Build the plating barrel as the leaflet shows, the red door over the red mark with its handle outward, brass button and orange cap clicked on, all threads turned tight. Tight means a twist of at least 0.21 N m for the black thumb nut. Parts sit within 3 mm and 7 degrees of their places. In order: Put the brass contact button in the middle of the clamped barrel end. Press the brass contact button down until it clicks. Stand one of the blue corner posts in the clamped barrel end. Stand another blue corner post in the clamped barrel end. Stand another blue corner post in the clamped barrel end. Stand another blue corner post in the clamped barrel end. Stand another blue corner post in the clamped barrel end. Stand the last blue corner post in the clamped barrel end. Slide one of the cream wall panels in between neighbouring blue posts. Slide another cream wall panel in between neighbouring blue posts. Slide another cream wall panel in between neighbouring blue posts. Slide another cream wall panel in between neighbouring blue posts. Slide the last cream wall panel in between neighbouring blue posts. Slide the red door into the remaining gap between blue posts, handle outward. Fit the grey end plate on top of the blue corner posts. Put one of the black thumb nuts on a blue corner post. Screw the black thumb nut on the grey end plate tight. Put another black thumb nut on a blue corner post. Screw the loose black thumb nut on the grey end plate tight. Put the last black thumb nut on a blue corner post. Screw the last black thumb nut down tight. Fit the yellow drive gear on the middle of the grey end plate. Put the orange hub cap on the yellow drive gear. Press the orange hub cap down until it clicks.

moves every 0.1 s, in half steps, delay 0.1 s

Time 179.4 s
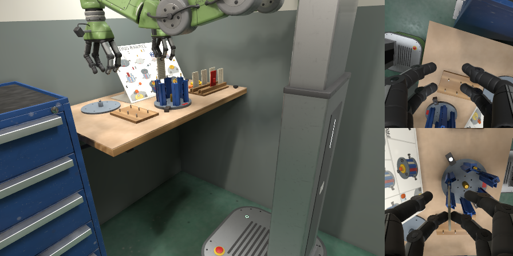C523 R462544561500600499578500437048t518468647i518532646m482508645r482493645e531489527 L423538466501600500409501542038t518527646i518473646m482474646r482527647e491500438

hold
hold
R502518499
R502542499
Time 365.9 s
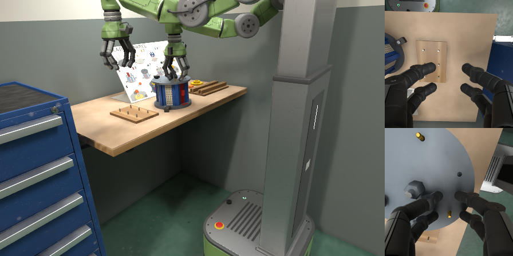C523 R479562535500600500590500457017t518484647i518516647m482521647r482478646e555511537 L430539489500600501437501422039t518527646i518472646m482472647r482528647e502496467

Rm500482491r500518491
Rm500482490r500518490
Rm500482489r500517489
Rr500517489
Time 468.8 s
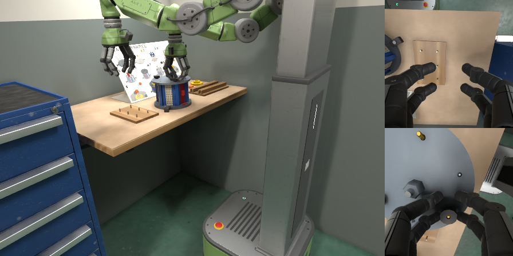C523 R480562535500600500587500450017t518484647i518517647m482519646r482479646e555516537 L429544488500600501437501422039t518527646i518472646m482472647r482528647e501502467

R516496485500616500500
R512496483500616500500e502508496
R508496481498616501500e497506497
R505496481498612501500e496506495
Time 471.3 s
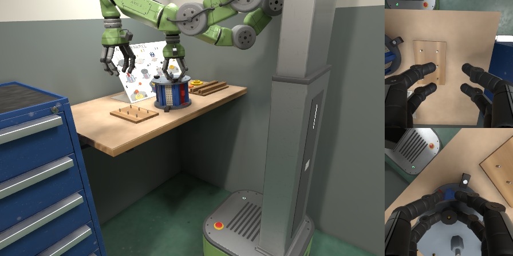C523 R478562526500600500401500484017t518484647i518517647m482519646r482480645e551522534 L430544489500600501437501422039t518527646i518472646m482472647r482528647e501502467

R497496500500536500500
R500496500
hold
hold
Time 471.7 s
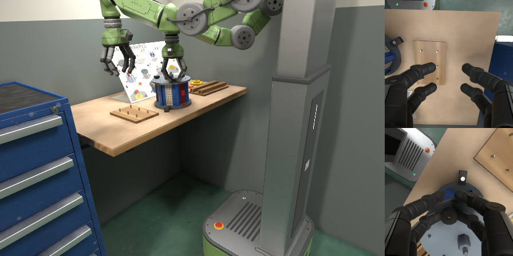C523 R477562526500600500400500504017t518484647i518517647m482519646r482480645e550522534 L430544488500600501437501422039t518527646i518472646m482472647r482528647e501502467

Rm500490497r500510497
Rm500499500r500501500
Rt500499500i500501500m500501500r500499500
Rt500498500i500502500m500502500r500499500
Rt500497500i500503500m500502500r500499500
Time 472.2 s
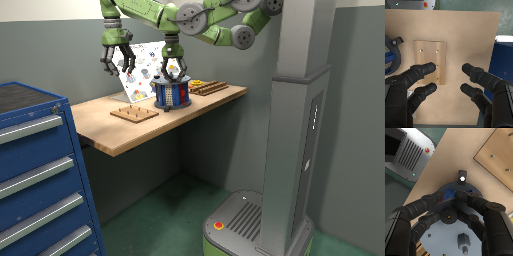C523 R477561526500600500400500504017t518484647i518517647m482520646r482478646e550522534 L430544488500600501437501422039t518527646i518472646m482472647r482528647e501502467

Rt500496500i500504500m500502500r500498500
Rt500490500i500510500m500508500r500491500
Rt500491500r500490500
Rt500493500m500505500r500493500
Rr500499500
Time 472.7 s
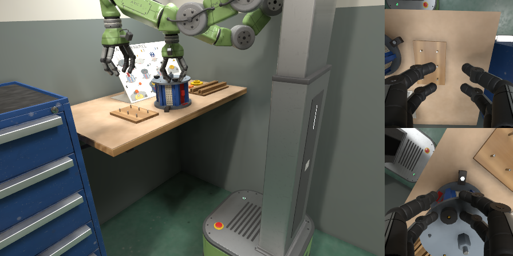C523 R477561526500600500400500505035t518474647i518525647m482527646r482472646e550522534 L430544488500600501437501422039t518527646i518472646m482472647r482528647e501502467

R503496500r500502501
R503490500r500503501
R504478502498498501500r500502500
R505466506498492501500
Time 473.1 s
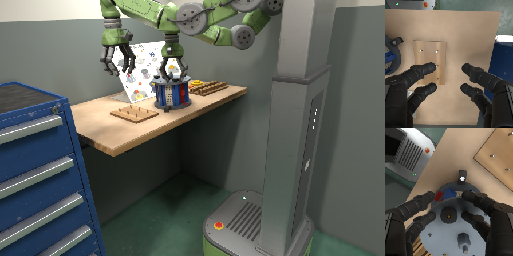C523 R477561526500600500400500505040t518472647i518528647m482528646r482470647e550522534 L430544488500600501437501422039t518527646i518472646m482472647r482528647e501502467

R508468514500478500500
R514480527503460500500
R518492542501438502500
R521498555500418500500
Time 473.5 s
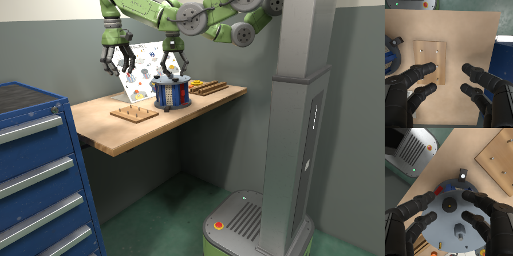C523 R478555529500600500401500489040t518472647i518528647m482528646r482472646e550519535 L430544488500600501437501422039t518527646i518472646m482472647r482528647e501502467

R523500564500404500500
R523500566502398499500
R520498566502398499500
R519498565502398499500
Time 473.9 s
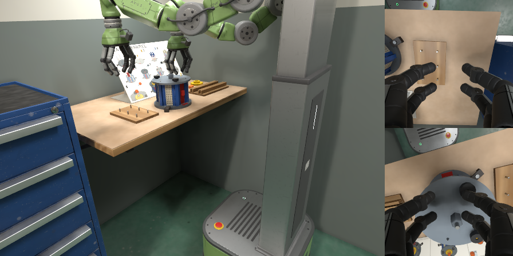C523 R482555542500600500427499432040t518472647i518528647m482528646r482472646e555517539 L430544489500600501437501422039t518527646i518472646m482472647r482528647e501502467

R517500566501398502500
R514500566501398502500
R513502567500398500500
R510506567502398499500
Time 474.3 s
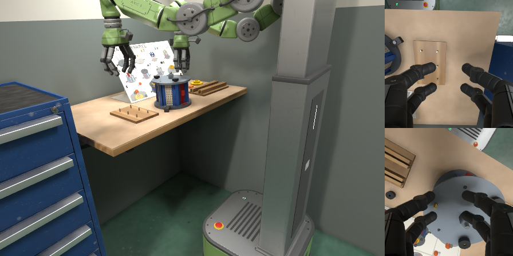C523 R485555555499600500491499400040t518472647i518528647m482528646r482472646e558514543 L430544488500600501437501422039t518527646i518472646m482472647r482528647e501502467

R507512566503396500500
R504522566501396502500
R504530566501398502500
R501538568501398502500
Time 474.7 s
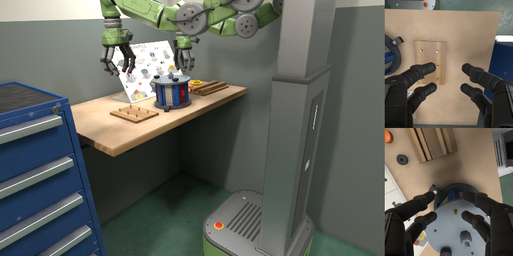C523 R486558569500600499561499420040t518472647i518528647m482528646r482472646e558511547 L430544489500600501437501422039t518527646i518472646m482472647r482528647e501502467

R500544567501398502500
R497548567501398502500
R494548566501398502500
R491550566501398502500
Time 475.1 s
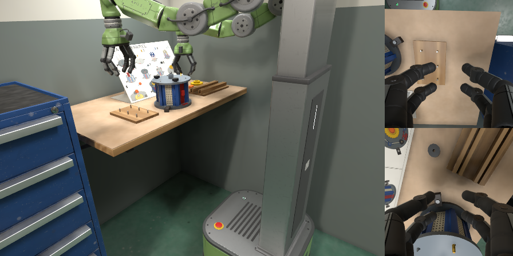C523 R485567583500600499598500481040t518472647i518528647m482528646r482472646e555511552 L430544489500600501437501422039t518527646i518472646m482472647r482528647e501502467

R490548567501398502500
R487544567503398503500
R486538562503402503500
R488530556501412502500
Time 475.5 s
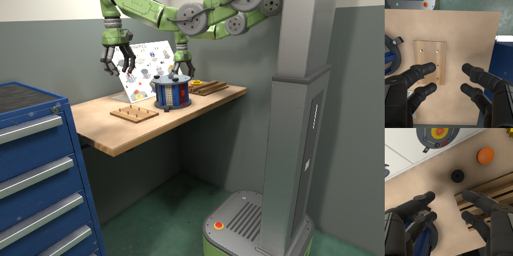C523 R483577597500600499586500552040t518472647i518528647m482528646r482472646e549509559 L430544489500600501437501422039t518527646i518472646m482472647r482528647e501502467

R489520544501432502500
R493512529501454502500
R497506515501474502500
R501502504
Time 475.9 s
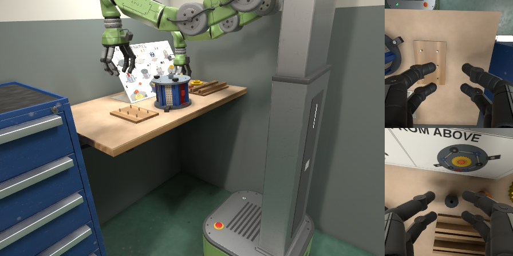C523 R480583607500600499550501587040t518472647i518528647m482528646r482472646e544506565 L430544489500600501437500422039t518527646i518472646m482472647r482528647e501502467

hold
hold
hold
hold
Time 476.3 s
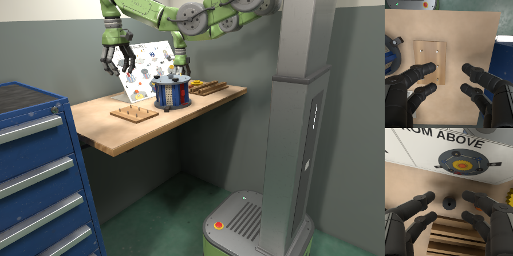C523 R480583608500600500546500589040t518472647i518528647m482528646r482472646e544506566 L430544489500600501437501422039t518527646i518472646m482472647r482528647e501502467

R499498498
hold
hold
hold
R506520501500504500500
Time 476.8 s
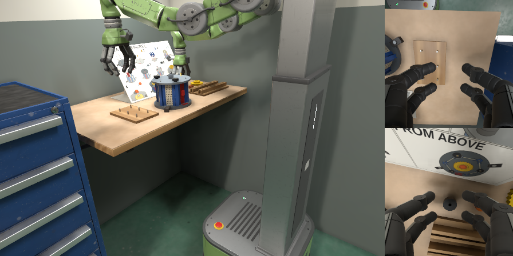C523 R480583607500600500546500589040t518472647i518528647m482528646r482472646e543506566 L430544489500600501437501422039t518527646i518472646m482472647r482528647e501502467

R504540502502506499500
R504550502502506499500
R501540502
R503524500
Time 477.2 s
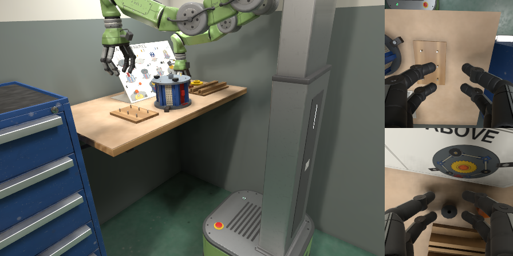C523 R480591608501600500549500587040t518472647i518528647m482528646r482472646e542507566 L430544489500600501437500422039t518527646i518472646m482472647r482528647e501502467

hold
hold
hold
Rt500509500i500494500m500495501r500505501
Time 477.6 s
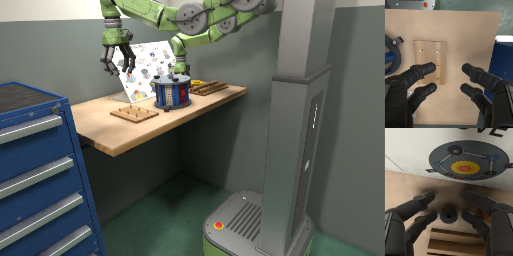C523 R480593608501600500549500587040t518472647i518528647m482528646r482472646e542507567 L430544489500600501437501422039t518527646i518472646m482472647r482528647e501502467

Ri500495500m500496501r500504501
Rt500509500i500495501m500496501
Rt500506500i500495501m500495501r500505501
Ri500494500m500495500r500505500
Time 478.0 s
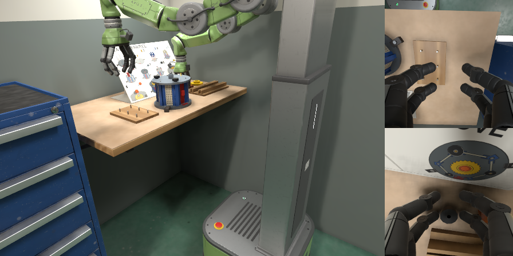C523 R480593608501600500549499587026t518481647i518523647m482524647r482476647e542507567 L430544489500600501437501422039t518527646i518472646m482472647r482528647e501502467

Ri500494499m500494500r500506500
Rm500494499r500506499
Rm500494499r500506499
Rm500493499r500506499
hold
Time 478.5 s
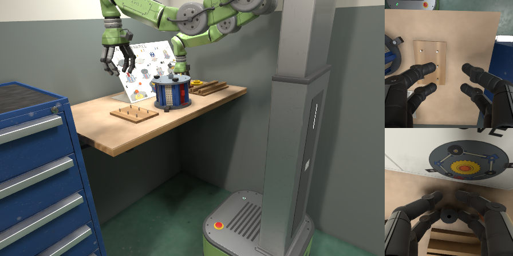C523 R480593608500600500549499587017t518484647i518517647m482521648r482479648e542507567 L430544489500600501437501422039t518527646i518472646m482472647r482528647e501502467

hold
R502494499
R503484497
R502458490501498502500
R502432478500494500500
R499412454500488500500
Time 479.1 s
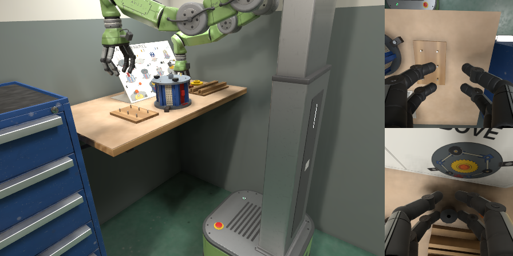C523 R480589607500600501549499587017t518484647i518517647m482521648r482478648e543507566 L430544489500600501437501422039t518527646i518472646m482472647r482528647e501502467

R498404430499484498500
R496404406499478498500
R494404390499474498500
R495408381499470498500
